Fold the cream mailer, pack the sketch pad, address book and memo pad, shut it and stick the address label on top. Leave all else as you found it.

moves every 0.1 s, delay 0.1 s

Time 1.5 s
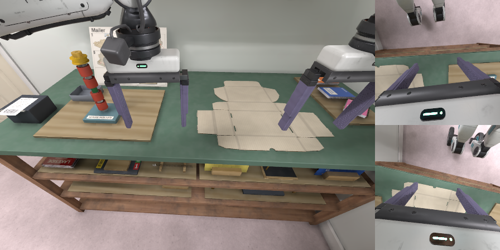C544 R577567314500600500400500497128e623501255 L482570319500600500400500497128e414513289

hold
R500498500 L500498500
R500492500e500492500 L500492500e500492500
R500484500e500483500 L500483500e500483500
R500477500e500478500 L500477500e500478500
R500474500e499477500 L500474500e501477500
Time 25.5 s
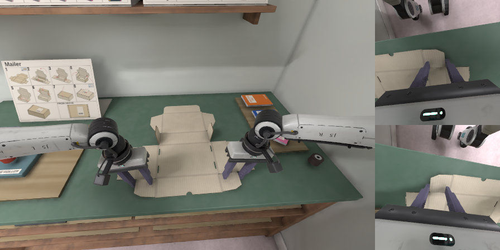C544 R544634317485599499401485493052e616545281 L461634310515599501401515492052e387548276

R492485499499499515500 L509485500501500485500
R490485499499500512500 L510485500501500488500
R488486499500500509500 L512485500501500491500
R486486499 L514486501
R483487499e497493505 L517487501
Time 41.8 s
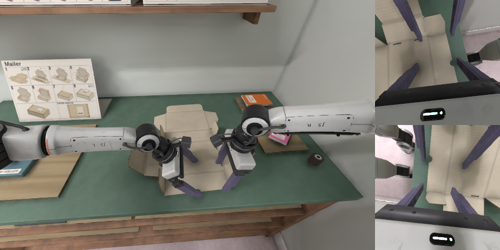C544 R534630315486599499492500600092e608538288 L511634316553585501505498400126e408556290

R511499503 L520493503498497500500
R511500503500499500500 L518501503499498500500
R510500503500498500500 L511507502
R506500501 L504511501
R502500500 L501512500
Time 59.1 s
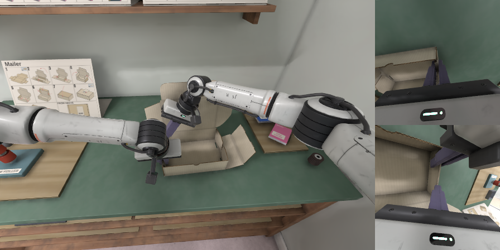C544 R477618347449586495415449490000e568552303 L479628329496594535401500489009e411544293

R499521501 L501509500
R499524501500500498500
R499526501
R499527499
R500528498 L501509500499500500508
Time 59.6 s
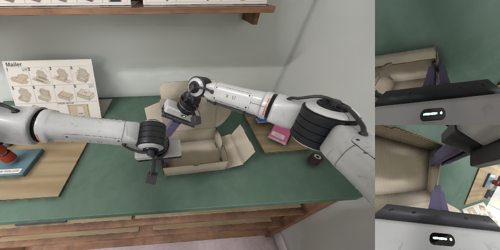C544 R476618348448585495415448490000e567553303 L479629330496594535401500488009e411545294

hold
hold
hold
hold
hold
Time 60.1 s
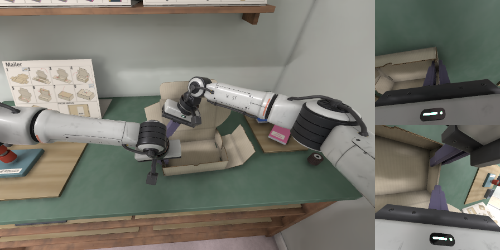C544 R476618348448585495416447490000e567554303 L479629330496593536401500488009e411545294

hold
hold
hold
R500528498
R500530498
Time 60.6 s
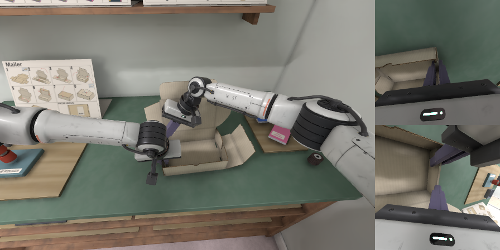C544 R476618348448585495416447490000e567554303 L479629330496593536401500488009e411545294

hold
hold
hold
hold
L501507499498501500508
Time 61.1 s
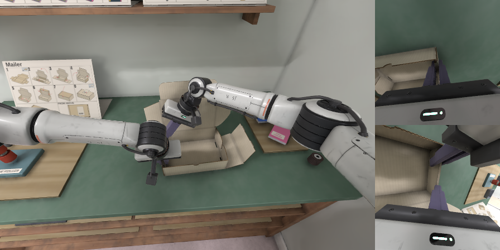C544 R476618348447585495416447490000e567554303 L479629330496593536401500488009e411545294

L501507499498501500507
hold
hold
hold
hold
hold
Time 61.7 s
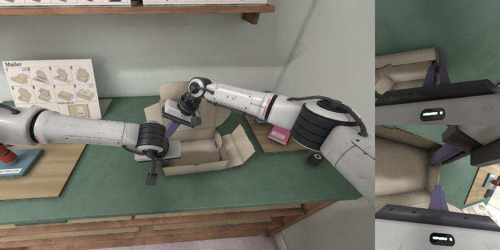C544 R476619348447585495416447490000e567554303 L479629330496593536401500488010e410545294

hold
R501526498e494504500 L502505499498500500490
R503514498
R507500499499499496520
R515485498499501497500
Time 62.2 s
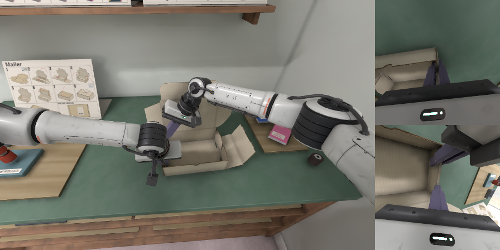C544 R477619348448585495415448490000e568553303 L479630330496593536401500488009e411545294

R524472499499503498500 L500505499
R538474498497506497500
R551484496495510496500
R558489495494511495500
R559489494494511495500
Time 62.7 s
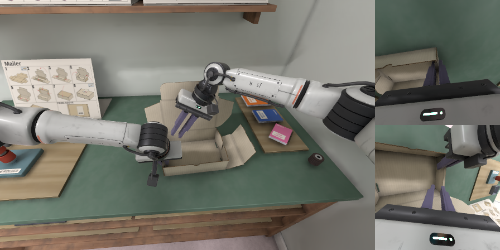C544 R491609346452588495412452498020e583545300 L479629329495593536401500488009e412545293

R558490494494511495500e539487484
R559492495494511496500e537488482
R560495496494510496500
R560497497496508497500
R559499499497506498500
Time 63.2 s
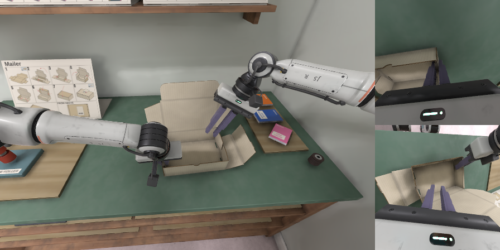C544 R526603343459591496411461524020e605540291 L479630329495593536401499488009e412545293

R559501500497505498500
R559503500497505498500
R558504500497505498500
R555509500497504498500e517500482
R550516500e513501484
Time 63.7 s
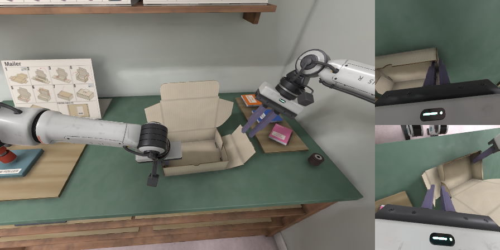C544 R559603342461592496413465535020e619540278 L479630329495593536401499488009e412545293

R536527500501496499500
R521537499504491499500
R510535500504491500500
R506526500503494500500
R502514500502496500500
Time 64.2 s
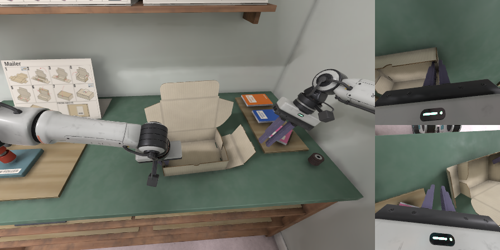C544 R576617342462593495410465527020e623544274 L479629329495593536401499488009e412545293

R501505500
R500501501
hold
R498502501
R491507500
R483512499500500500530
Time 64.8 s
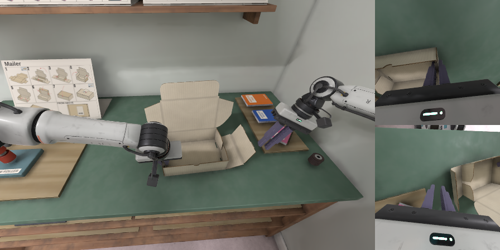C544 R576621342462593496409464523020e623546274 L479629329495593536401499488009e412545293

R480508498
R478499498500499500500
R473487497502494500500
R467478497504490500500
R462477496505488501500
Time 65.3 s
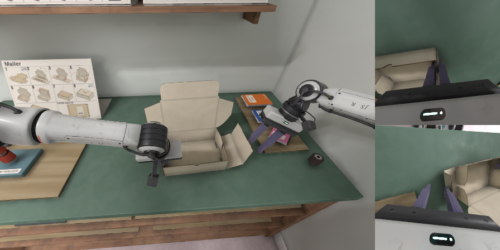C544 R565622340463593496409464519050e621546276 L479629329495593536401499488009e412545293

R460482495505487501500e490491512
R460491495505486499500
R461499495505487497500
R467507496503491498500
R474513497502496499500
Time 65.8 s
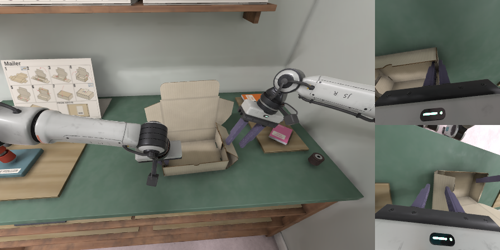C544 R544613338466594496406466493050e615543283 L479629329495593536401499488009e411545293

R484517497503499497500
R492517496506501494496
R497518497509502490500
R498520498510502488493
R500515499511502488500
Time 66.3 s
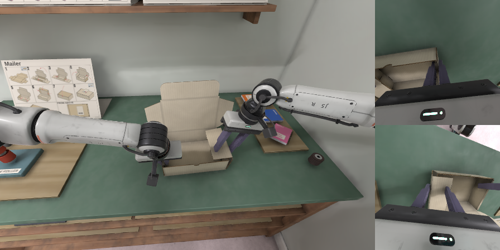C544 R536621336476597505404476488050e610543287 L479629329495593536401499488009e411545293

R501514499512501488500
R505516499511501489496
R508513500510501491460
R509509501509500495460
R507507500508500499500 L499505499498500500500
